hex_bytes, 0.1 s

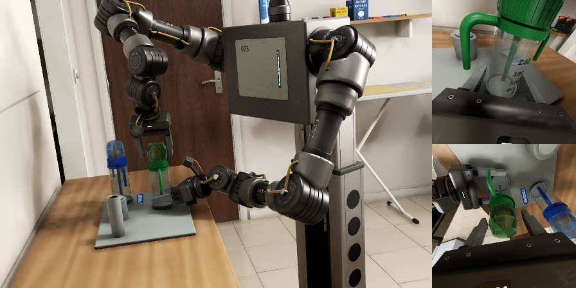R -206 338 1378, 2 93 37, -100 0 4, 73. L -204 473 1378, -90 27 34, 35 0 94, 74. Camera 517, -2 23 97, 100 9 0

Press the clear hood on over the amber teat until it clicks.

7B57F77487F97F680400D7DF7FE72B7FC80D7F806E
